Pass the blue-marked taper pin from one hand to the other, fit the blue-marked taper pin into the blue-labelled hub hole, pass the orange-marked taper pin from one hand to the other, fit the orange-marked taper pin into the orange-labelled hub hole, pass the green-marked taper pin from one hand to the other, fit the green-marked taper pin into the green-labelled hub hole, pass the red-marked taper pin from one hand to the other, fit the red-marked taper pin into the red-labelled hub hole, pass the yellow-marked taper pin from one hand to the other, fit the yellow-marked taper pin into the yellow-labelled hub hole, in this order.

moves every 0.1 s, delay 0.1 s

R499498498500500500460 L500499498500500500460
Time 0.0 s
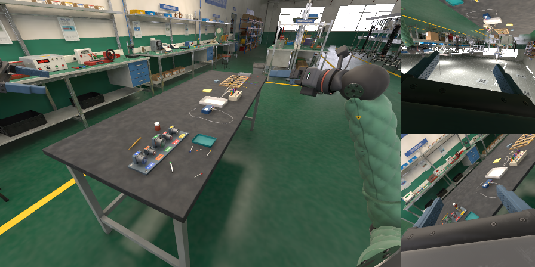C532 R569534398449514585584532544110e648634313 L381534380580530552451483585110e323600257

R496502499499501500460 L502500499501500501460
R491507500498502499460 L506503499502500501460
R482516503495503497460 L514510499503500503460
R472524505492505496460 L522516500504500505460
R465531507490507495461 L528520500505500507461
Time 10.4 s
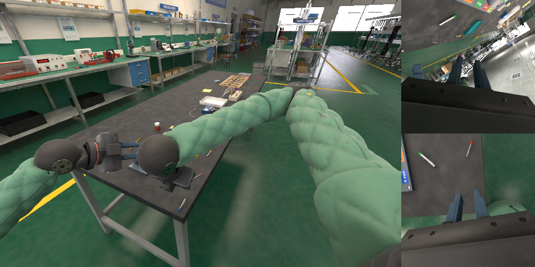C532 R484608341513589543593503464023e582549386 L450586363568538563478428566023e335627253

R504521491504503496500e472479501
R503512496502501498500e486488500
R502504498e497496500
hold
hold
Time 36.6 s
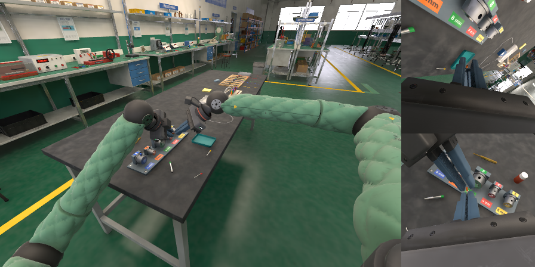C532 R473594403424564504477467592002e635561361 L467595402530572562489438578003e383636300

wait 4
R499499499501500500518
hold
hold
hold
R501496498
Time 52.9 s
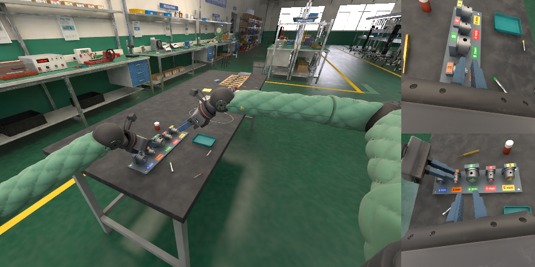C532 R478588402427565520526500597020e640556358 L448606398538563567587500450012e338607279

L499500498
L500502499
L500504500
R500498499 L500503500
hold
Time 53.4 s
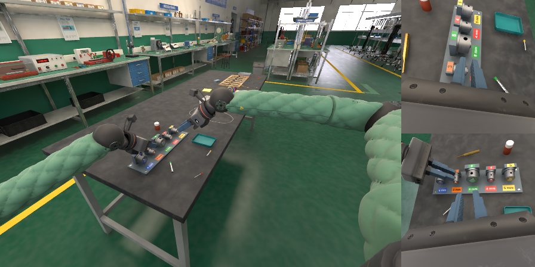C532 R478588401427565520526500597020e639556358 L447607398538563568587500451012e337607278

hold
hold
hold
hold
L499498497493500504500
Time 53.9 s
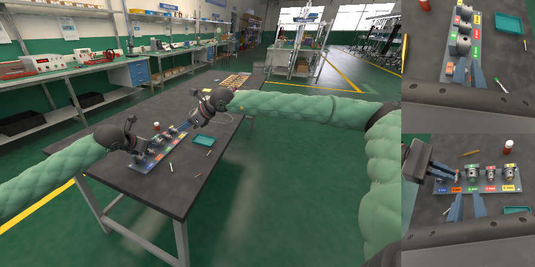C532 R478588401427565520526500597020e639556358 L448607398539563568587500450012e337607278

L498496497486500507500
L499495496483499509500
R500499498 L499496497483500509500
L499497498483500510500
L499499498484500509500
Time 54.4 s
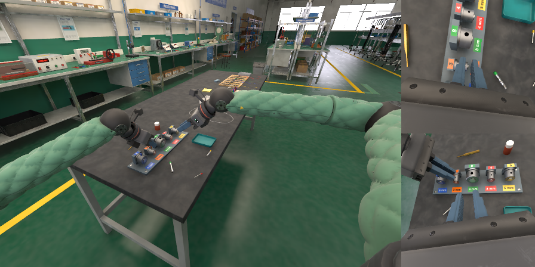C532 R478588401427565520526500597020e639556358 L447606397530580552587500451012e340597288

R499498499 L500499497484500509500
L499500497483500509500
L499500497483500510500
L499500497485500509500
L499504497491500506500
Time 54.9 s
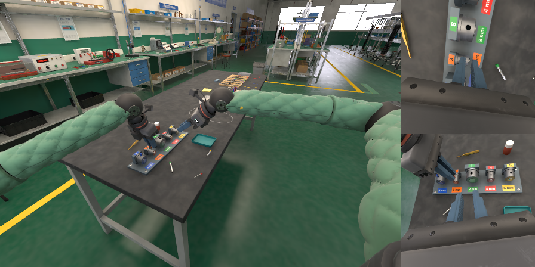C532 R478588401427565520526500597020e639556358 L447607396514596523587500451012e348586300

L499510498e506501505
L499512498e503505501
L499513499
L500512499
hold
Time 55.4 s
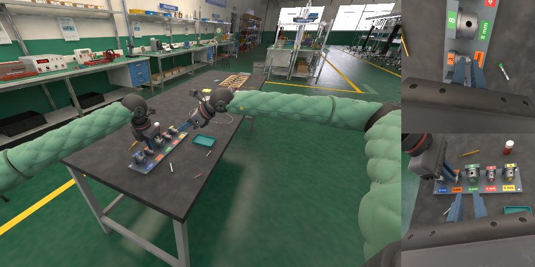C532 R477588401427565520526500597020e639556358 L446611396510598519587501451012e350584303

hold
R500499499
hold
L500501499499500499500
L499495500
R499498499 L496494502
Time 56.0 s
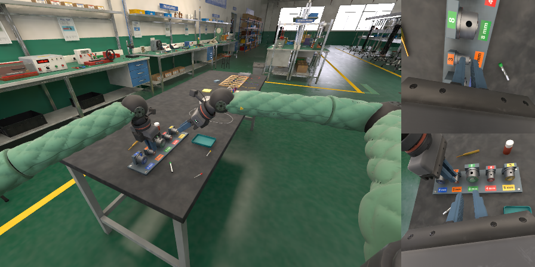C532 R478589402427565520526500597020e639556358 L446611396510598519587501451012e350584304

L493496503
L494502501
L497506499
L499505499
hold
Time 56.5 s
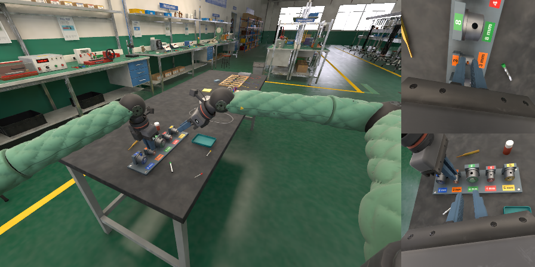C532 R478588401427565520526500597020e639556358 L444611397511598518587500451012e349584302

hold
hold
L500499498500500500488
hold
hold
hold
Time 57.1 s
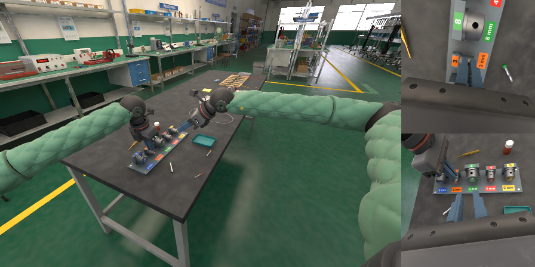C532 R478589401427565520526500597020e639556358 L445612397510598518587500451003e349585302

L499498499
L499495499
L499494499
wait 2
R499498498500500500505 L499494499501500500522
hold
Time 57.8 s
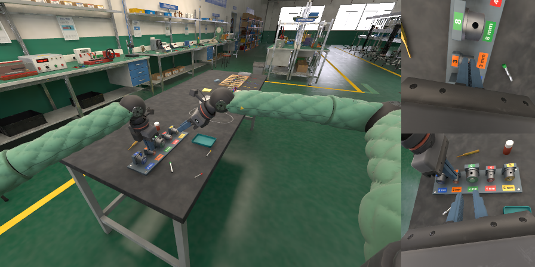C532 R478588401427565520526500597020e639556357 L445612397510598517587499451003e350585302

hold
hold
hold
hold
R499500498500501499500 L500497499500499499500
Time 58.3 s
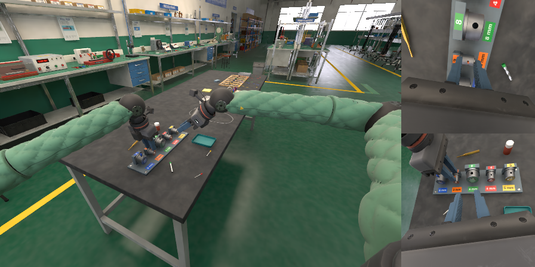C532 R477589401427565520526500597025e639556358 L444611397510598518587500451025e349584302

R499501496500503499500 L500493499499498497500
R497504492499507498500 L500487499498496494500
R495508487497511497500 L500481498496494491500
R494511484497514497500e487500510 L500479498495492488500
R494512483497516497500e486501511 L500480498495491487500
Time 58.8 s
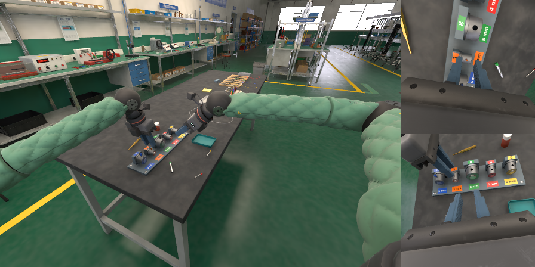C532 R476591398431567525535501594025e637556359 L444606397517597515589491456025e349585302

R494513482497517496500e481501514 L500482498495490486500
R494513482497518496500 L501483498494490486500
R494512482497518496500 L501482498494490486500
R495513482496518496500 L501483498494490486500
R495513481496518496500 L500483498495490486500e499511495
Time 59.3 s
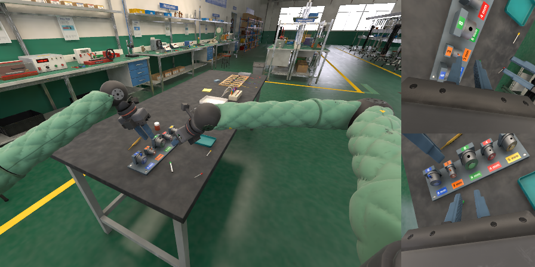C532 R474599389447574541564503576025e629556365 L445597397540591510590463476025e348589300

R495513481497518496500 L501482498495490486500e499510495
R494513481497517496500 L501482498495491486500e500513495
R494513481496517496500 L501482499494490485500e500513495
R495513481497517496500 L500483499494490486500e501515495
R496513481497517496500 L500482499494490486500e501514495
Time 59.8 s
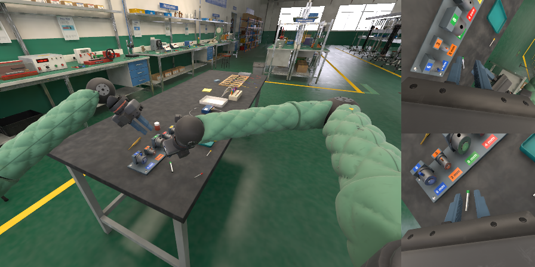C532 R471606380467580550585503552025e614558374 L446588397561579511579439497025e347594296

R496514484497516496500 L500483499495491486500
R497516489497514497500 L500483499495491487500
R498515493498510497500e479508508 L500487499496493489500
R499511496499506498500e487504505 L500489499498495492500
R500505498499503499500 L500494498499497496500
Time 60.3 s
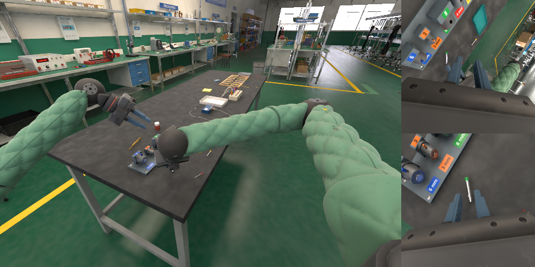C532 R470615374484584553595500530025e600562381 L446580397575565514563424514025e346600293

L500496498
R500499499
hold
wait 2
R500498499
L501499499
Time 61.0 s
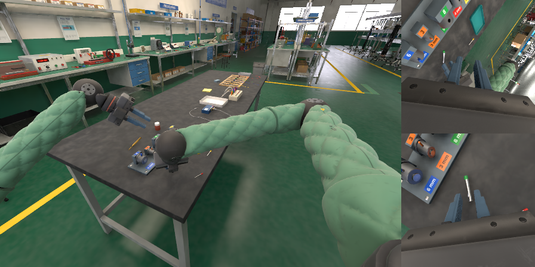C532 R470616374485584552596500528025e598562381 L446579397576563516561423516025e346601292

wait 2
R500498499
hold
R500499499
R500501499
R499504501
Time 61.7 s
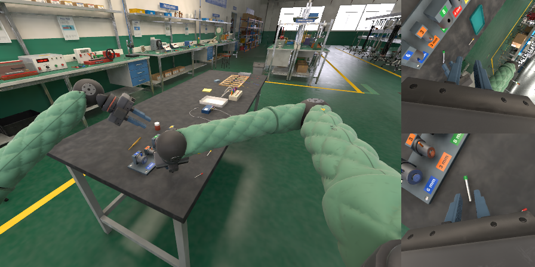C532 R470616374485584552596500528025e598562381 L446580397576563515561423516025e346601292

R499508502501500500500
R499512503
R499510503
R499507502
hold
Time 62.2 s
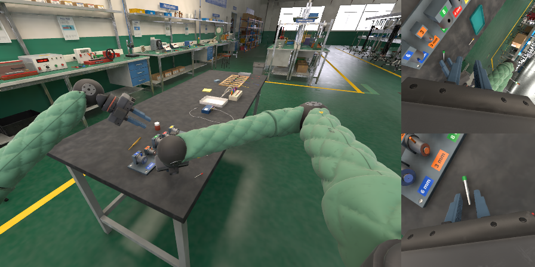C532 R470621376485584553596500528025e598565381 L446580397576563515561423516025e346601292

hold
hold
R500499499500500500475
hold
hold
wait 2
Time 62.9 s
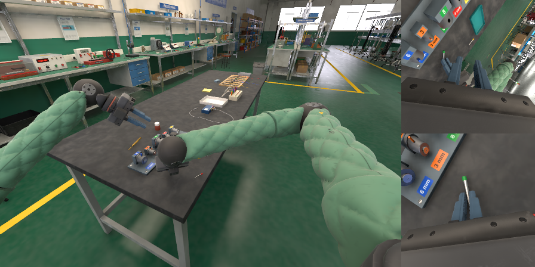C532 R470622376485584553596500528008e598566381 L446580397576563516561423516025e346601292

hold
R499497499500499500500 L501499499
R499494499501498501500 L502499499
R500487500502497502500 L504501500
R499479502504495503500 L507502500
R498474506505491504500e515488495 L509503501
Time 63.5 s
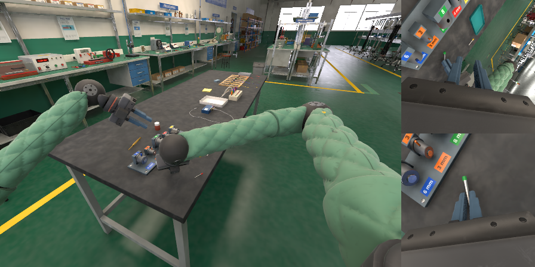C532 R470618377481582554595501532007e600565380 L448580397576563515561423516025e347601292

R497472511507489505500 L509503501
R496471515508487506500 L510504501
R495471515508486507500 L510504501500500499500
R495471516509486507500 L510504501
R496472516509486507500e525495488 L507502501
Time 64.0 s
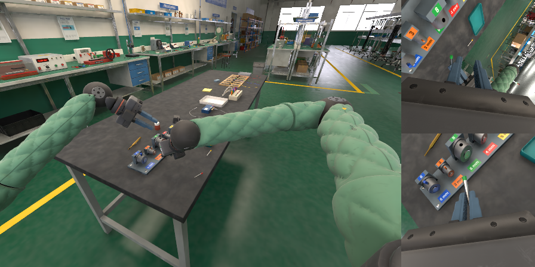C532 R468604384461572557585505552007e611559376 L453583398576563515561422516025e349603294

R496472515509487507500e523495488 L504501500e506504504
R496473514508487507500e521498489 L502500499e503500502
R496478511506490506500e516500491
R497485507504493504500 L499499499
R498491503503496502500
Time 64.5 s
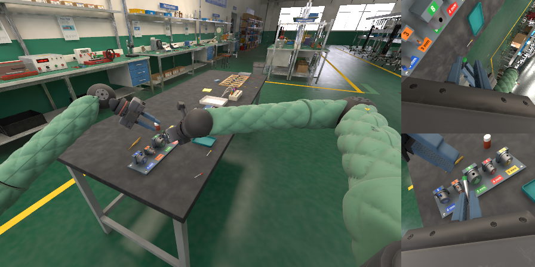C532 R466592391442559556572505569007e622557370 L455584399576563515561422516025e350603295

R499496501
hold
hold
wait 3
R499499498
R498499498 L499498498
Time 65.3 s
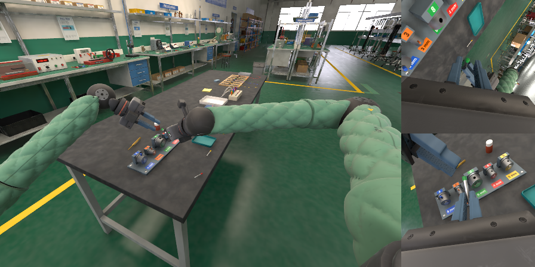C532 R466591392440558555570505571007e624557369 L455584399576563515561422516025e350603295

hold
hold
hold
L502500499
L504503500
L508506500
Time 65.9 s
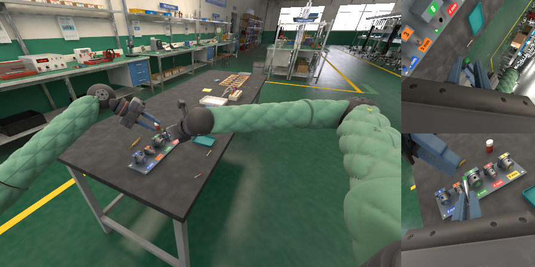C532 R465591392440558555570505571007e624557369 L455584399576563515561422516025e350603295

L511508501
L510507501
L506505500501500500500
L503501499
hold
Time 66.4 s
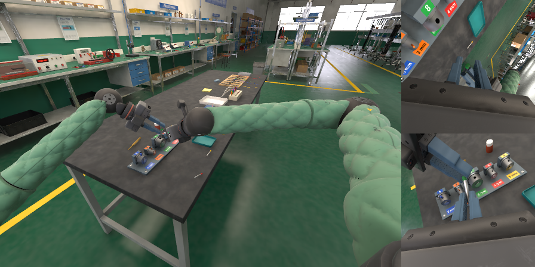C532 R465591392440558555570505571007e623557369 L459588400576563516561422516025e352605296

hold
hold
L499499499500500500475
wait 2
L500498498
hold
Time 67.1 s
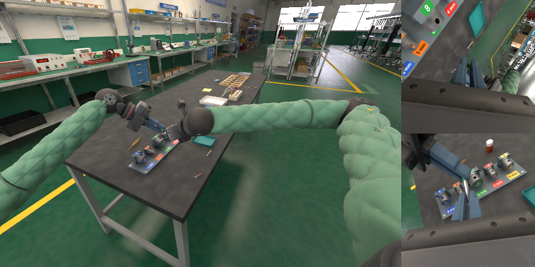C532 R465591392440558555570505571007e623557369 L459588400576563516561422516008e352606296

hold
hold
hold
R499499499500500500518
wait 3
R501496498
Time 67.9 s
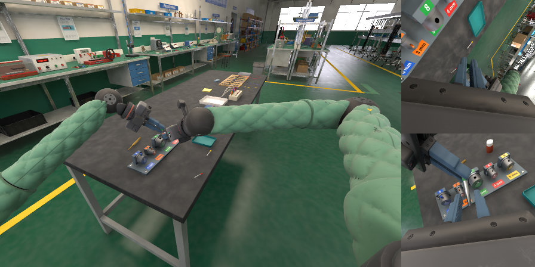C532 R465591392440558555570505571025e624557369 L460588400576563516561422516008e352606296

R503493496
R506488493500499500500 L499499500502500502500
R508484491500498499500 L498499501505501504500
R507485492500496499500 L497498503509501507500
R504491495500494499500 L496498505512502510500
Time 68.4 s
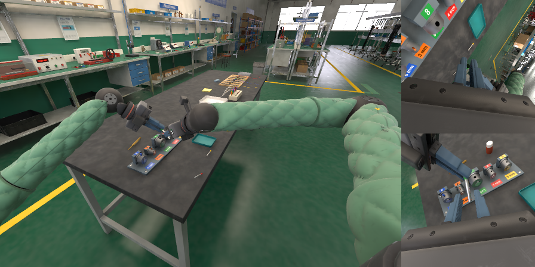C532 R468586389439558554569504573025e626555367 L459588400574565518564424511008e352605297

R502496498500493498500 L495498507514503512500
R500498499500492498500 L494497508515503512500
R499498498500491498500e505494497 L494498508516502512500
R499498498500491498500 L494497507516502512500
R500498499500491498500 L495496507515503512500
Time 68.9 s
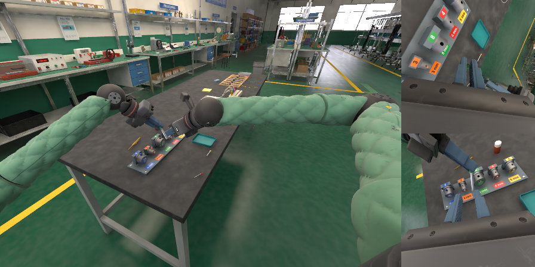C532 R469585389434560545558503582025e630552364 L457588405560572534579439490008e350599297

R500499499500491499500 L495497507515503512500
R501499499500491499500 L495497508516503513500
R500499498500492498500 L495496508516502512500e497491500
R500498498500491498500 L495496508515502512500
R500499498500491498500 L494496507515503512500
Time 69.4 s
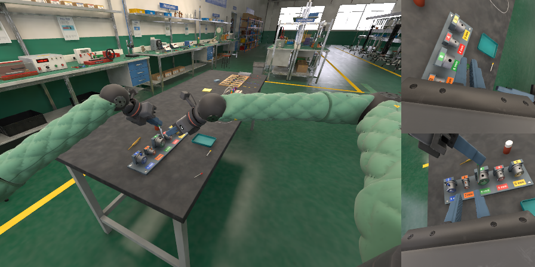C532 R469585389430562534544501590025e633551362 L454587410546572551589464472008e347594297

R500499499500492498500 L495497506515503512500
R500498499500493499500 L496498506515502512500
R500498499500495499500 L497502504513502510500
R500498499500497499500 L498505501511502509500
L499506499508501506500
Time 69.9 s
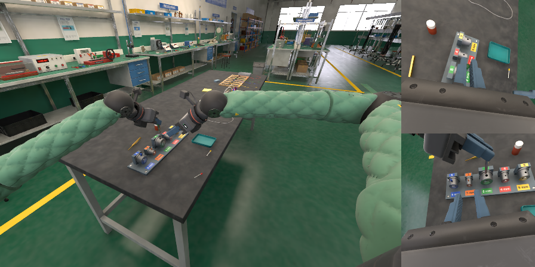C532 R470585389428564525533500594025e634550361 L452588413534566567592491462008e345592296

R499498498500499500500 L500505499506501505500
L500502499504501503500
hold
hold
hold
